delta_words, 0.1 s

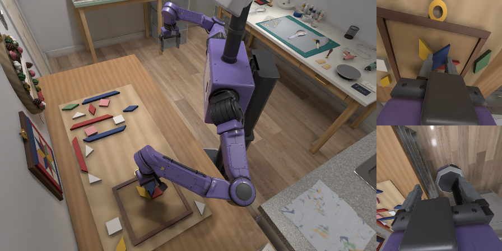R -57 747 1220, 0 100 0, 89 0 45, 94. L -91 877 397, 0 100 0, 86 0 50, 33. Base. Camera 934, 6 77 63, 100 -7 0

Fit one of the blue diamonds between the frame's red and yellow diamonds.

R right 0 L down 4 close 33 B500500500
